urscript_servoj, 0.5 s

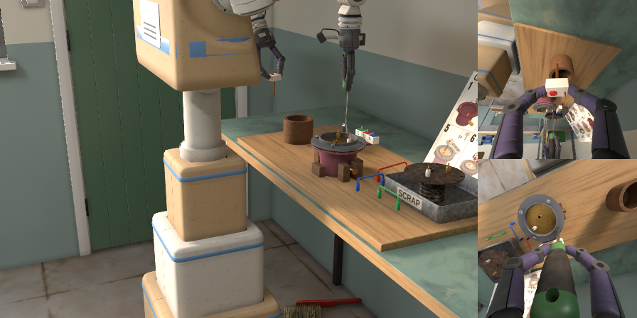R joints 109 1 -111 88 -71 20 108, 387 -78 250, -1 -1 -100, 37 93 -1, 21, tips 0 -19 146, 0 19 146. L joints 84 71 -91 124 -59 6 -23, 331 271 218, 13 -47 -88, 97 26 0, 31, tips 0 24 146, 0 -23 146. Torso joints 627. Base. Camera -442 -1405 591, 34 88 -34, 93 -37 -1
servoj([1.9072, 0.0211, -1.9364, 1.5288, -1.2318, 0.3528, 1.8870]) # right
rq_move(212) # right
set_thumb([0.000, -0.019, 0.146]) # right
set_index([0.000, 0.019, 0.146]) # right
servoj([1.4650, 1.2407, -1.5864, 2.1579, -1.0267, 0.0974, -0.3956]) # left
rq_move(193) # left
set_thumb([0.000, 0.024, 0.146]) # left
set_index([0.000, -0.023, 0.146]) # left
set_torso([0.627])
set_base([0.000, 0.000, 0.0000])

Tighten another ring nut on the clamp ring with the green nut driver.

servoj([1.8839, 0.0327, -1.9012, 1.5235, -1.2634, 0.3300, 2.5865]) # right
rq_move(203) # right
set_thumb([0.000, -0.022, 0.146]) # right
set_index([0.000, 0.022, 0.147]) # right
servoj([1.4643, 1.2413, -1.5869, 2.1573, -1.0259, 0.0972, -0.3969]) # left
rq_move(223) # left
set_thumb([0.000, 0.012, 0.142]) # left
set_index([0.000, -0.007, 0.141]) # left
set_base([0.000, 0.000, 0.0002])
